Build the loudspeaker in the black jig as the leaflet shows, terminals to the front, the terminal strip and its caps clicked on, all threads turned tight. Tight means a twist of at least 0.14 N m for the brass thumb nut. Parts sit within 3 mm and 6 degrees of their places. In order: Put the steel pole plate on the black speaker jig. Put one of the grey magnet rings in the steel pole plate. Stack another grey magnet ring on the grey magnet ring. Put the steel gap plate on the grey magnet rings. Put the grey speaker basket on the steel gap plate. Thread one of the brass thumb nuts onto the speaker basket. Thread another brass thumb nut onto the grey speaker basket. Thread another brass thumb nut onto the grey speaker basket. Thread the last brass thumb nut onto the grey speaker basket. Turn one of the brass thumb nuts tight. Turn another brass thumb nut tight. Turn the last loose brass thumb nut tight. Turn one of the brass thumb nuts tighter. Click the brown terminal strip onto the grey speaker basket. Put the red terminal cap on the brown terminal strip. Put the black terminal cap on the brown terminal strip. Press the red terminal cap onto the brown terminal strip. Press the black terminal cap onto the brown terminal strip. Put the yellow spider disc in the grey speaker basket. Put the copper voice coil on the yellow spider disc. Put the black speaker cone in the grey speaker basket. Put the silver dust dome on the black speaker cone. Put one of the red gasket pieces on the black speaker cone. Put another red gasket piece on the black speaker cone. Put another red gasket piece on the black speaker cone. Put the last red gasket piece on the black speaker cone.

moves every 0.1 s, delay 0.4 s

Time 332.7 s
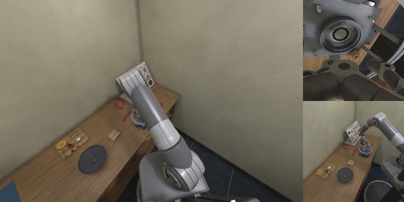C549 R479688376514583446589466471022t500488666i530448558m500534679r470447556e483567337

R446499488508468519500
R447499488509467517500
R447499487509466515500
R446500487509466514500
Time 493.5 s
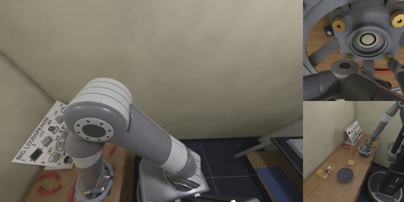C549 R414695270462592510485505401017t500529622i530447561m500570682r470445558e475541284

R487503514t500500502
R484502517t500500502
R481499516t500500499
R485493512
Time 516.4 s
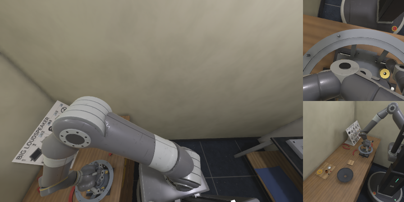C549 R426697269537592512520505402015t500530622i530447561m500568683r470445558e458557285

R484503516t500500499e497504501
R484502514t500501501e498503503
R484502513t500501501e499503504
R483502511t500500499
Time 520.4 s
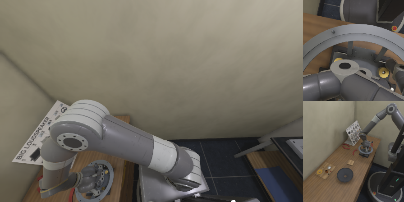C549 R426698269538592512521505402017t500530623i530447561m500571682r470445558e457559285

R487501514
R489501512t500500499
R491501511t500500502
Rt500501501
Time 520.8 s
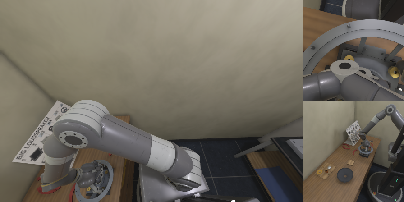C549 R423700274539591512523503403036t500530624i530447561m500590677r470445558e455561287

Rt500500499
hold
Rt500499500
Rt500500502
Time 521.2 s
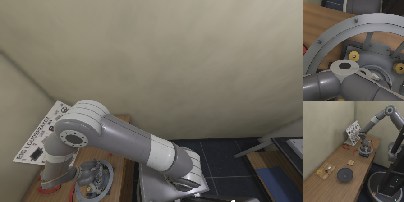C549 R421700275538592512523503403045t500530623i530447561m500598673r470445558e455561288

R497500509t500500502
R496500509t500500499
hold
Rt500500499
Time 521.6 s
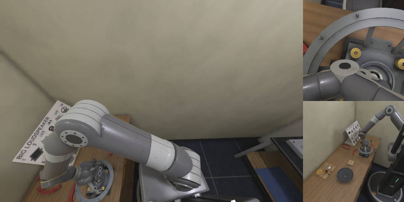C549 R420700276538592512520504402046t500529622i530447561m500598673r470445558e455562288

R502501507t500501501
Rt500500501
R501501506t500499499
R499500503t500499499
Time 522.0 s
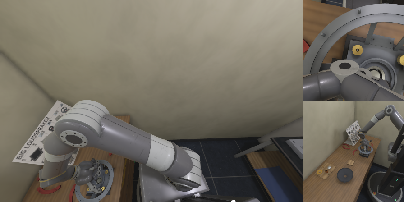C549 R418700276537592511519504402043t500530622i530447561m500596674r470445558e455562288

R497499499
R498496495t500500501
R500492494
R503487497t500500499
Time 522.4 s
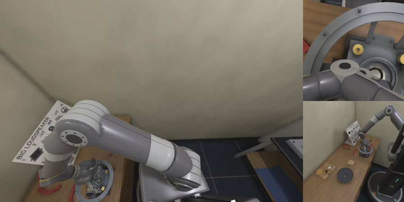C549 R418700276538592511518504402040t500530622i530447561m500593675r470445558e455562288

R509485499t500500499
R521489500t500501500
R527495501t500501502
R518500500t500501502
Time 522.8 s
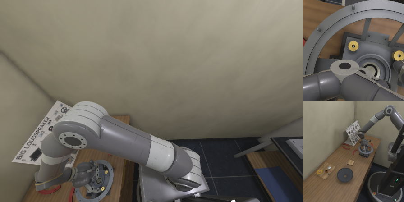C549 R417697273537592512519504402022t500530623i530447561m500576681r470445558e456560286

Rt500499499
Rt500499498
Rt500499500
R501501499t500501502
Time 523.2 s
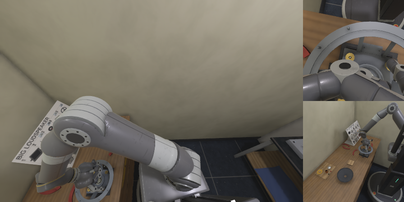C549 R425694273537592512520505402016t500530623i530447561m500570682r470445558e460555286

R502506492t500501501
R503511487t500500499
R502510490
R499507498t500499500
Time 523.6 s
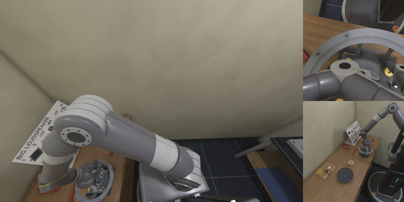C549 R425694272537592512520505402017t500529623i530447561m500570682r470445558e460555286

R493505508t500500502
R487504515t500501501
R485503517t500500499
R484502515
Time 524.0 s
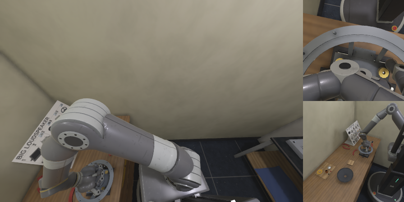C549 R426698269538592512520505402015t500530622i530447561m500568683r470445558e458558285

R484502513t500500499
R483502512t500500502
R483501511t500501501
R483500509t500500499
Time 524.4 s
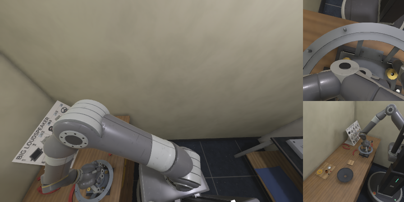C549 R424699273539591512524503403031t500530623i530447561m500584679r470445558e455561287

R486500508
Rt500499500
Rt500500502
Rt500501502
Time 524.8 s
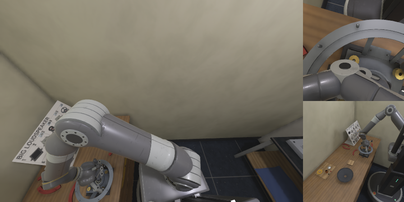C549 R421700276538591513526502403044t500530623i530447561m500598673r470445558e455562288

R499500508t500500499
R497500508
R495501508t500500499
Rt500500502
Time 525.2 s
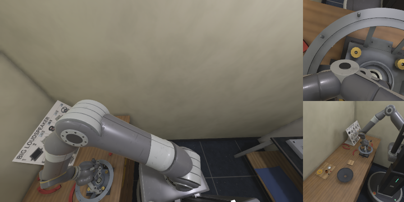C549 R419700276538592512522504402045t500530623i530447561m500599673r470445558e455562288

Rt500501502
R502500507t500500499
hold
Rt500499500
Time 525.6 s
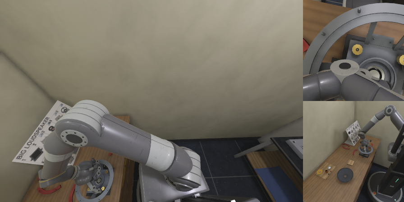C549 R418700276538592511519504402041t500530622i530447561m500594675r470445558e455563288

R500500504
R498500501t500498499
R498498498t500499498
R499495495t500500499
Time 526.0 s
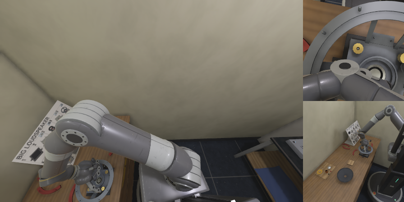C549 R418700276538592511519504402040t500530622i530447561m500594675r470445558e455562288

R502489496t500501501
R505484498t500501502
R506486499
Rt500500499
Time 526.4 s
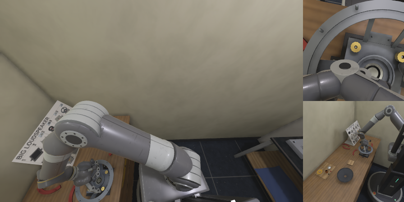C549 R417699274538592511520504402035t500529621i530447561m500587678r470445558e455562287

Rt500500499
Rt500499500
Rt500500502
Rt500501501
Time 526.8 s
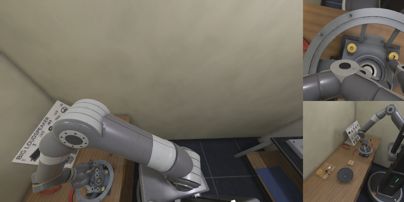C549 R418694273537592512520505402017t500530623i530447561m500570682r470445558e457558286

R501497500t500500499
R500488500e506492495
R500477500t500500499
R500467500t500501502
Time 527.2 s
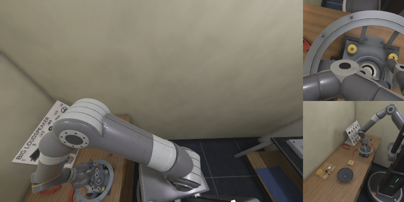C549 R418694273537592512520505402016t500530623i530447561m500570682r470445558e457559286

R501464501t500501502
R501468500t500500499
R500475499t500499498
R500487500t500499500
